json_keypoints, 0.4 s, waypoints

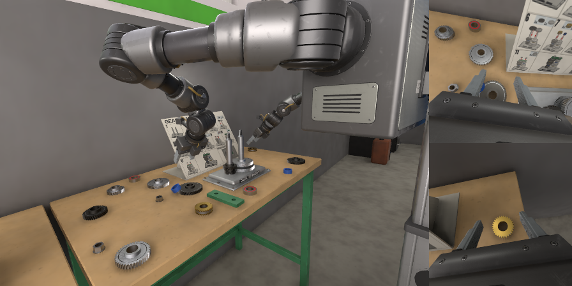R 777 -337 63, 69 15 -71, 22 -98 0, 80. L 580 253 126, 69 -1 -72, 0 -100 1, 61. Base. Camera -150 630 358, 79 -57 -22, -60 -80 -6
{"right": {"points": [693.4, -354.8, 148.0, 765.7, -288.0, 63.2, 787.3, -385.1, 63.5]}, "left": {"points": [496.9, 253.6, 212.5, 579.7, 212.3, 126.0, 579.4, 293.5, 125.0]}, "base": [0.0, 0.0, 0.000]}

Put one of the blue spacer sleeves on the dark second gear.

{"right": {"points": [693.5, -354.8, 148.0, 765.7, -287.9, 63.3, 787.4, -385.1, 63.5]}, "left": {"points": [516.6, 239.3, 211.5, 592.1, 232.0, 110.0, 555.5, 304.4, 110.0]}, "base": [0.1, 0.1, 0.000]}
